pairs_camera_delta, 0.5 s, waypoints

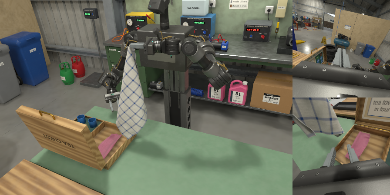R -206 79 1627, 26 84 -47, -97 21 -16, 36. L -68 -268 1236, -96 -8 27, 27 -53 80, 2. Base. Camera 1102, -9 -85 -52

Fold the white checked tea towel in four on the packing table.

R: position x=+2 y=+0 z=-2 rotation rx=+0.1 ry=-0.1 rz=+0.1 | L: position x=+4 y=+0 z=-2 rotation rx=+0.0 ry=+0.0 rz=+0.1 grip=-2 | base forward=+0 left=+0 turn_left=+14.6
